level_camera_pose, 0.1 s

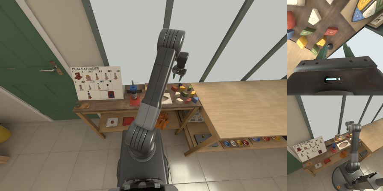R 315 583 717, 8 99 10, -76 0 64, 51. Base. Camera 717, 0 76 66, 100 0 0
R579646429508599510424500564051 B500500500

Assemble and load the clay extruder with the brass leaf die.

R589654434507599513413500549051
